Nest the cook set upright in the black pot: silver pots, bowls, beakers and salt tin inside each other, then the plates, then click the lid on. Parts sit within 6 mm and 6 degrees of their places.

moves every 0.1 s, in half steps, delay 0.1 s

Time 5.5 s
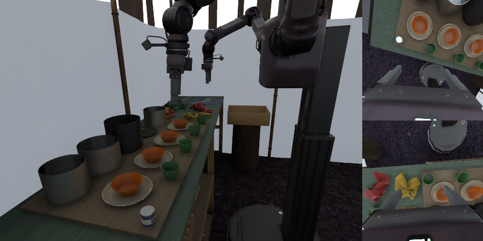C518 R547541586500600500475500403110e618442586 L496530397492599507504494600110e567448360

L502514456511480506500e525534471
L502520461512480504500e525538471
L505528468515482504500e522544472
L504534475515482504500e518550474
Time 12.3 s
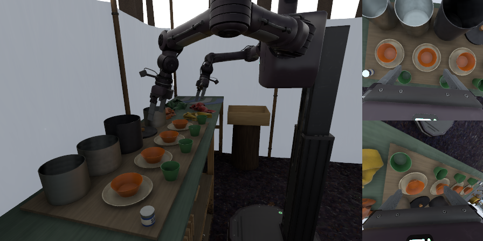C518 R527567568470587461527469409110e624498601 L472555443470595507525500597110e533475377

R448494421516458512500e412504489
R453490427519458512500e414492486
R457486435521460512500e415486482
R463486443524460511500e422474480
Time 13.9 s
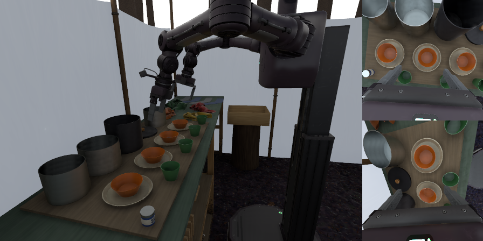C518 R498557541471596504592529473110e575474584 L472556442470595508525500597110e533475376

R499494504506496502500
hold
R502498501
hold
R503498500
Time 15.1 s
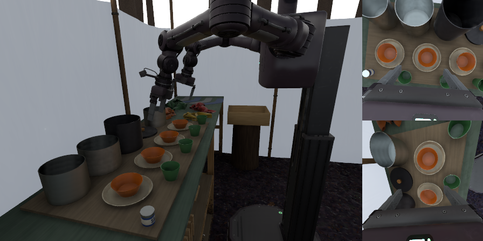C518 R498555542470595507592531477110e574472582 L472556442470595508525500597110e533475376

B504504500
B512514499
B522525498
R493500492501500498500 B530534497
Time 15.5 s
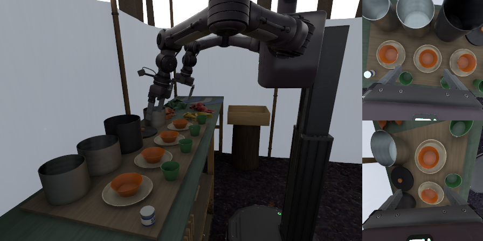C518 R495555541469595507592532476110e572472580 L469554441470595507525501597110e530475375

B536539497
R497500495 B536540497
B532536497
B525528497
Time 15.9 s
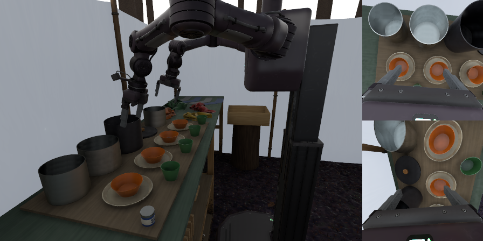C518 R474556527471595508592531476110e554472568 L447557428471595508526500597110e510475364

B516517498
hold
hold
hold
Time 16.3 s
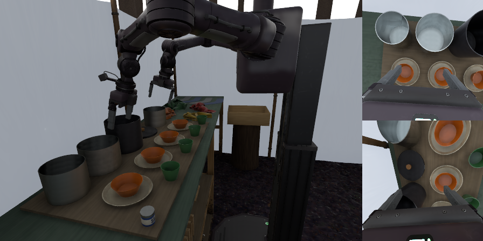C518 R468555523470595508592531475110e546472563 L441556424471595508526500596110e500475357

hold
hold
hold
hold
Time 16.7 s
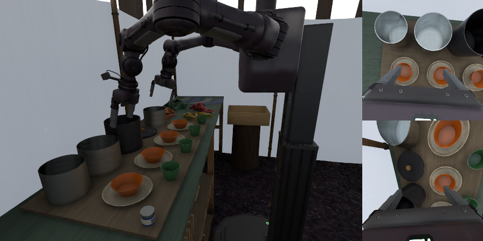C518 R469555524470595508592531475110e546472563 L442555425471595508526500596110e501475358

hold
hold
hold
R496500499496506502460
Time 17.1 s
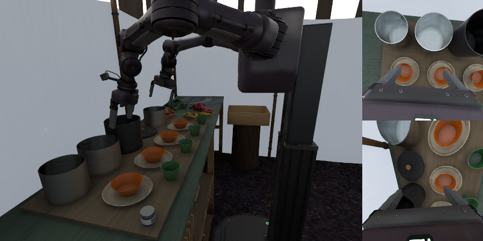C518 R468555524470595508592531475110e546472563 L442556425471595508526500596110e501475358

R487502497495514503460 L500502500
R478502496491522505460
R474502495488528509460 L503502500
R472502493488532509460
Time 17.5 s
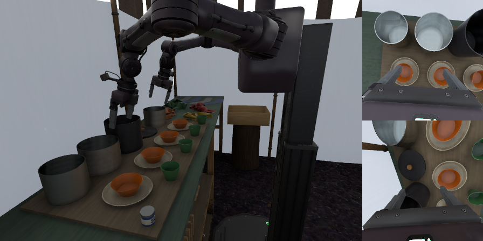C518 R464556523468594507587532462084e545473562 L441556425471595508526500596110e501475358

R471502495487532507460 L503500500
R469502494485532509460 L501502498
R469504494485532509500
R469502494485532509500 L503502500
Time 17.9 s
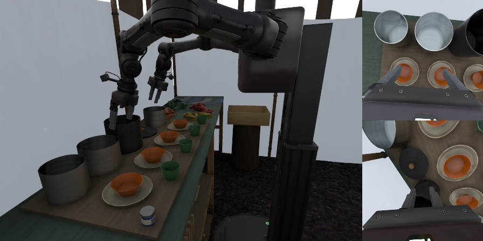C518 R457557522464593506572532438028e542476561 L441557425471595508526500596110e501475358

R471502495487532510500 L503502500
R471502495487534510500 L503502500
R471502495487534507500e482506481 L503502500
R468502495487532507500e480508480 L503504500
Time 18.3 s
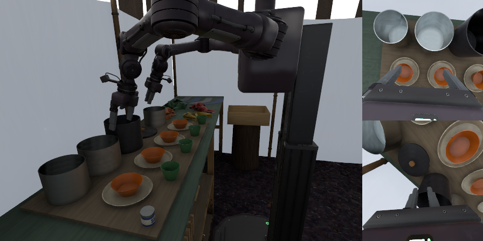C518 R450558521459591506551528419024e539480559 L441557425471595508526500596110e501476358

R468500495487532510500 L501504498
R471502495487532510500
R471502495485532509500 L503502500
R471502495485532509500 L503502502
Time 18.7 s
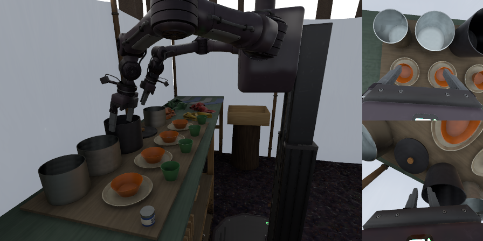C518 R443558520455589507530523407024e536482555 L441558424471595508526500596110e501476358

R471502495487532510500 L503502502
R470502497487532510500 L503502500
R470502497487532507500 L503502500
R471504495487532507500
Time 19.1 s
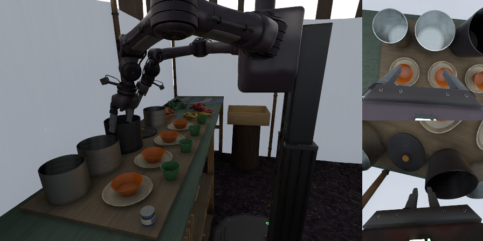C518 R436559519451587510504513401024e532486551 L441559424471595508526500596110e500476358

R472508496485532509500 L503500500
R472514496488530509500 L503500500
R477524497489524507500e482518468
R484532498493512505500e487518475 L502500501
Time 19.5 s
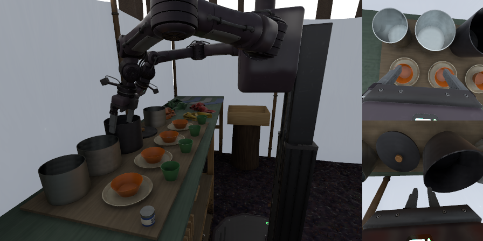C518 R428563517449585513477502403024e528490545 L441560424471595508526500596110e500477358

R494536501e490518480
R500522500e494512488
hold
L504498501
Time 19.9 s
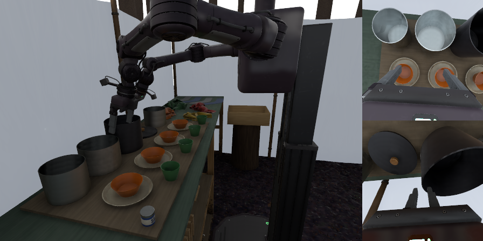C518 R426569517448584514474500403024e527493542 L441560424471595508526500596110e500477358

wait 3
L503498502
hold
hold
R504498501
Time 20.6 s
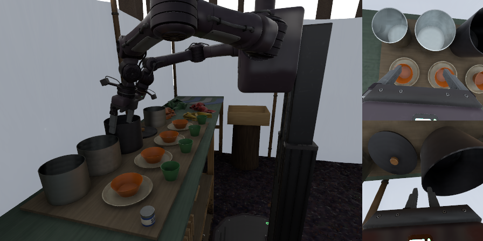C518 R426569517448584513474500403024e527493543 L441560424471595508526500596110e500477358

hold
L502498501
R502506501
R502518501
R502528501
R502530501
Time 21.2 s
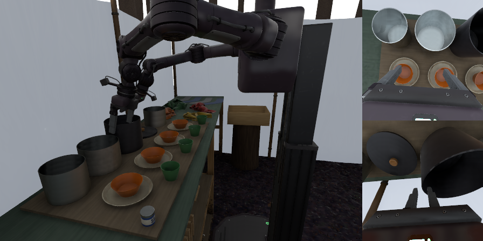C518 R426572517448584513474500403024e527494542 L441560424471595508526500596110e500477358

R502530501
R503528500
R504518501
hold
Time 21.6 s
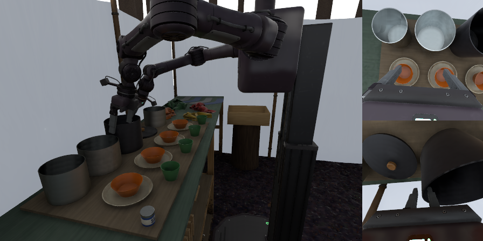C518 R425578517448584514474500403024e526498541 L441560424471595508526500596110e500477358

R504500501
hold
hold
R504498501500500500476
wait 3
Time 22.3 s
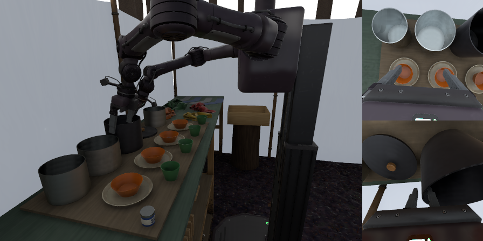C518 R426579517448584514474500403024e526498541 L441560424471595508526500596110e500477358

hold
hold
hold
R503498502
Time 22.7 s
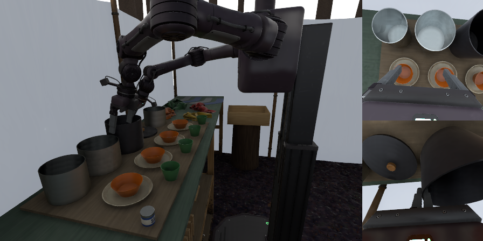C518 R426579517448584514474500403004e526498541 L441560424471595508526500596110e500477358

R510498500
R525498497
R537496491500500500500
R539496490
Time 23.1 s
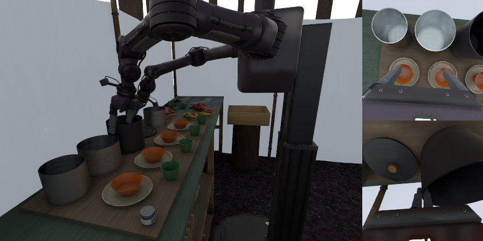C518 R428579516448584514474500404004e527498542 L440560424471595508526500596110e500477358

R529496492
R515496497
hold
hold
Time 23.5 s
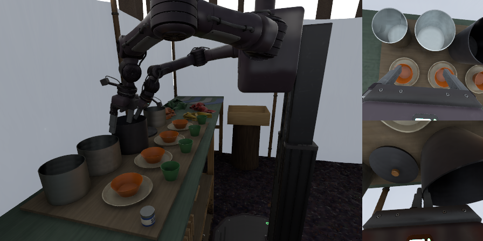C518 R433579515448584514474500404004e529498546 L441560424471595508526500596110e500477358

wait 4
R504494498
hold
hold
hold
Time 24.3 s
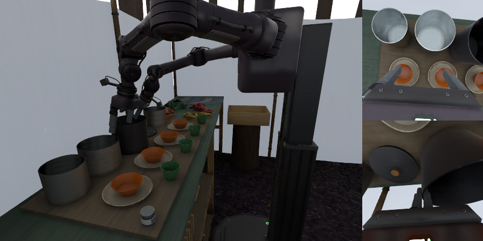C518 R433579515448584515474501404004e529498546 L441560424471595508526500596110e500477358

R504496501497500500520 L504498501499500502460
L504498501499500502460
L504496501500500500460
hold
L502498501502500501460
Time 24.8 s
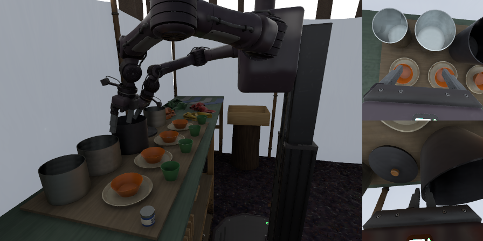C518 R433578515448584514474500404021e529498546 L441560424470595508526500596097e500477358

L502500501500500500460
L502500501500500500460
L502498501500500500470
hold
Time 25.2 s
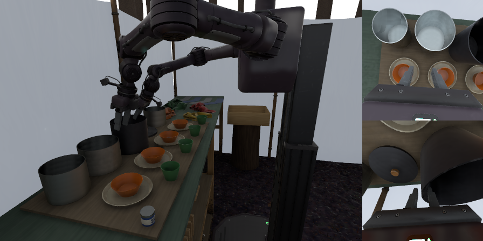C518 R433578515448584514474499404024e530498546 L441560425470595508526500596040e500477358

hold
R503488500 L502498501
R503468500e495484496 L497498500
R502442501e496470499 L492500501
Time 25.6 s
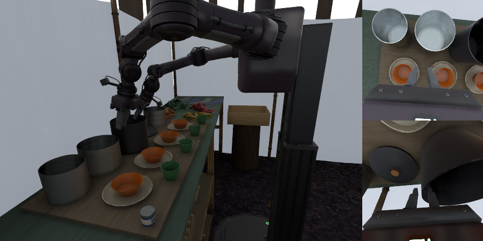C518 R433577515448585514474499404024e530498546 L441560424470595508526500596024e500477358

R503420500e496460502 L486500502
R504422498504492498500 L482502501
R504450498509478495500 L477502500
R502472497513470493500 L470502502
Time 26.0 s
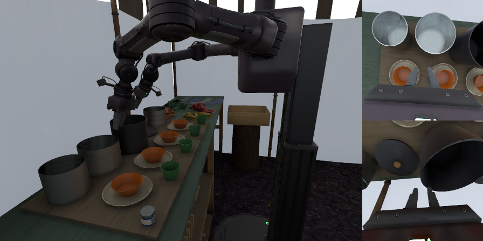C518 R433562515448584513476501403024e530490547 L437561425470595508526500596024e499477360

R501478498515468491500 L465504503
R501478496515468491500 L463504502
R501476496513468493500 L463504502
R502476497513468493500 L463502502
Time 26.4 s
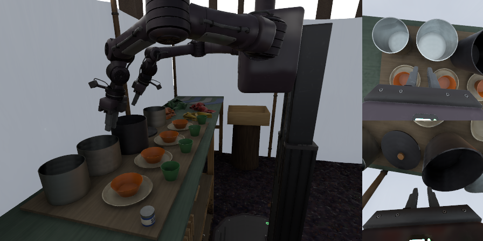C518 R433557514451587510501512401024e529485546 L429562425471595508526500596024e497478364

R504478498512468491500 L463504502e484498536
R502478497512468491500 L463504502
R501476496513468493500 L463502502
R504478495515468491500 L463504502
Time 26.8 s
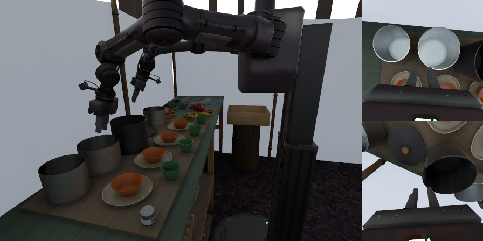C518 R432553513454588507523520405024e528481545 L421563425471595508526500596024e494478370

R504478498515468491500 L463504502
R502478497513468493500 L463506502
R502476497513470493500e491476473 L465508503
R502478497513470493500 L468512502
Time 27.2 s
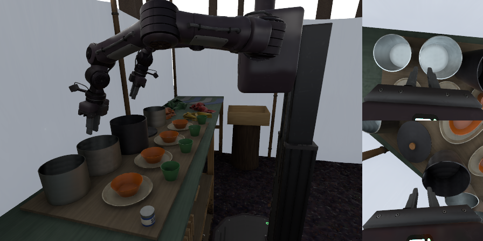C518 R432548512458591506551528418024e527476541 L411565425471595508526500596024e491480378

R502476497513468493500 L469516501
R504478498512468491500 L476524499
R504478498513468490500 L482528501
R504476498515468491500 L487530500
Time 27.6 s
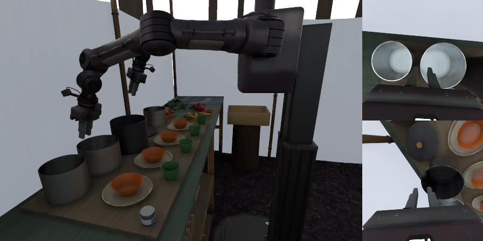C518 R432543511463593505570532436024e526471537 L403569425471595508526500596024e489484386

R504476495513468493500 L494528501
R505478497513470493500 L500524500
R504478498513470493500 L503518500
R503480500511474493500 L504512501
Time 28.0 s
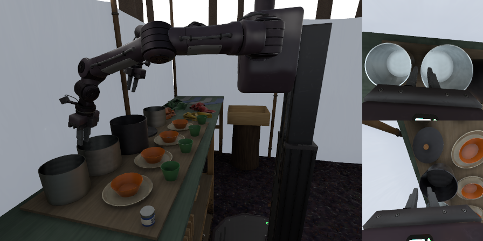C518 R432538510468594507586532459024e525467531 L400576425471595508526500596024e488489391

R504486498508482496500 L504510501
R504492501504490498500 L504506501
hold
hold
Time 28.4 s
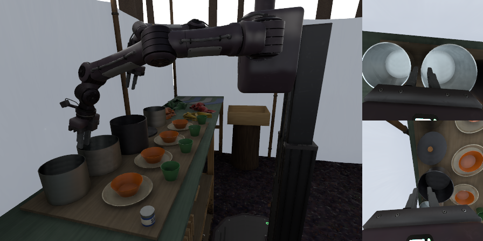C518 R431535509470595508592531475024e524465526 L400579425470595508526500596024e488491392

hold
hold
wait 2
R508504503 L508496499
hold
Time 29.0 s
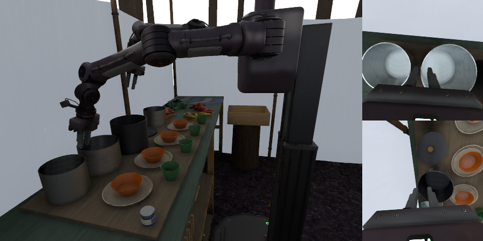C518 R431535510470595508592531475024e524465526 L400579426470595508526500596024e488491392

L508498499
hold
hold
R506498499500500500476 L506512499
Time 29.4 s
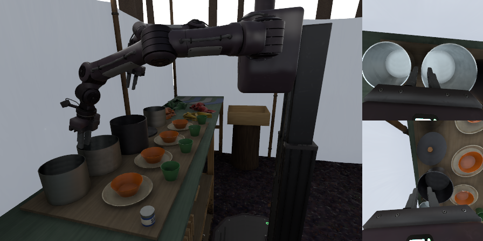C518 R432535510470595508592531475024e524466527 L400579425470595508526500596024e488490391

R508500499 L504524498
R508500499 L504532498
R507498501 L506532499
R508498499 L507528501
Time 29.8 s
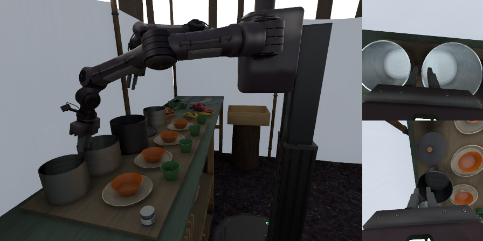C518 R432535509470595508592531475011e524465527 L400584425470595508526500596024e488493393

L507524501
hold
L507502498
hold
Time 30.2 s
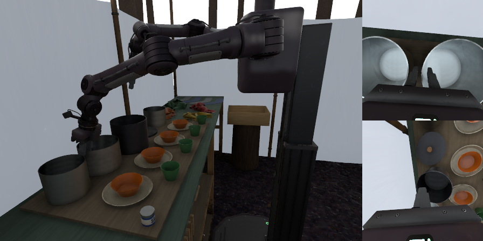C518 R433535509470595508592531475000e524465527 L400589425470595508526500596024e488497395

hold
L507496501500500500476
hold
hold
hold
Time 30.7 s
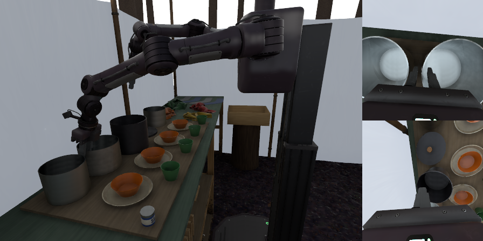C518 R432535509470595508592531475000e524465527 L400589425471595508526500596024e488497395

hold
hold
L506494499
L506478499
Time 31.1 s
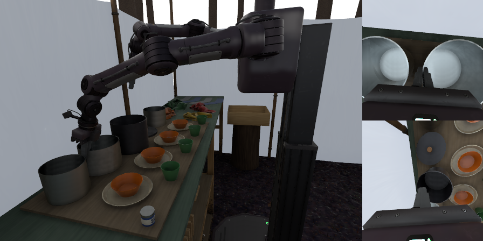C518 R432535509470595508592531475000e524465527 L400589425470595508526500597004e488497395

L507458501502500501500
L506440502504500501500e497466490
L508428503506500499500
L507414501
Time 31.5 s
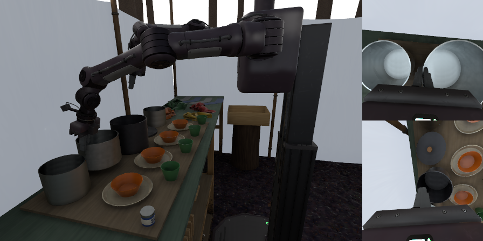C518 R432535509470595508592531475000e524465527 L400580425470595509526499596004e488492391

R506500502 L507406501
L506400502
L506396505
L512402514503500500500
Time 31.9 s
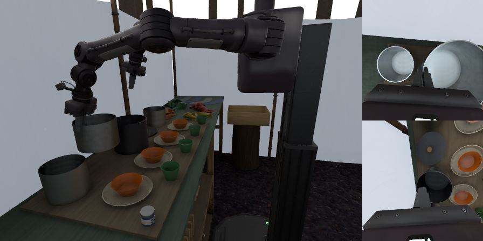C518 R432535509470595508592531475000e524465528 L400560425470595509526499596004e489481388

L519416528
L529442551e502470527
L537468570
L545488586
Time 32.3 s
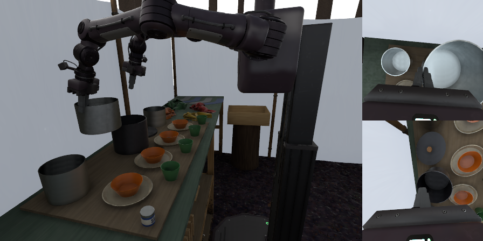C518 R433535509470595508592531475000e524465528 L404544433470595510526498596004e490472389

L547500595
L549504597
L550504595
L550502592504500498500e499504560
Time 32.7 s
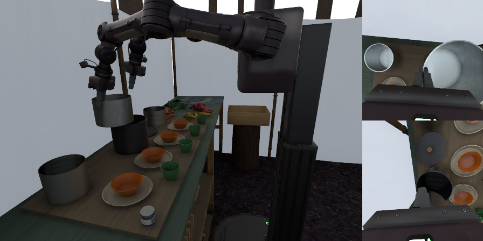C518 R432536509470595508592531475000e524465527 L414545454470595509526499597004e490472396

L546502587e502502562
L535498568e502504555
L525500545
L514498521
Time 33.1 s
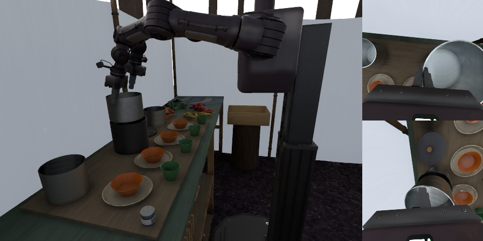C518 R433535509470595508592531475000e524465527 L422546471471595510526498597004e490472406

hold
hold
hold
hold
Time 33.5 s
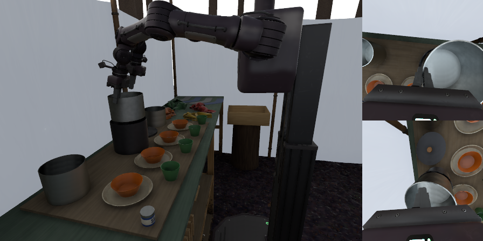C518 R432535509470595508592531475000e524465527 L423546472471595510526498596004e490472408

hold
hold
L503496500
hold
hold
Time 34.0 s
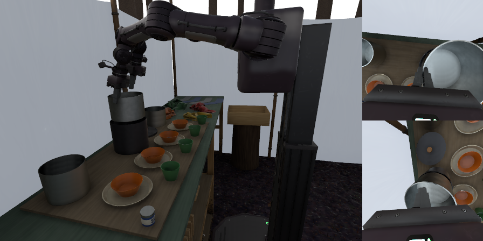C518 R433535509470595508592531475000e524465527 L422546473471595510526498596004e490472408

hold
R506506499 L502496497502500501500
R506514499 L502496497499500502500
R506526499 L502498497
R506534499 L501502498
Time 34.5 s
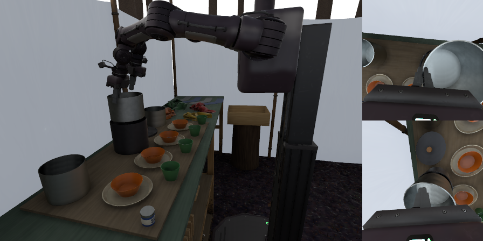C518 R433537509470595508592531475000e524466528 L422546472470595510526498596004e490472409

R507538501 L501506498
R506538502 L504512498
R505538504 L506518499
R505538507 L507526498
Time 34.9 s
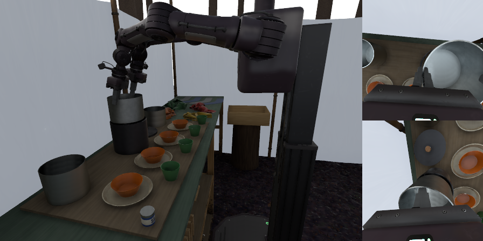C518 R433546509470595508592531475000e523470529 L422548472470595509526499596004e490473409

R507540508e496520499 L503534492
R508542509 L501538488
R509540512 L500538484
R508538519 L499534482
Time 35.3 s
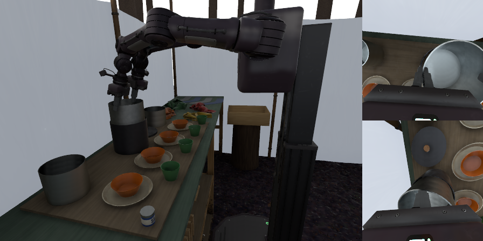C518 R433555510470595507592531475000e523474531 L422556472470595509527499596004e489477408

R508528522 L498524480
R510518523 L496514479
L497506478
R508502522
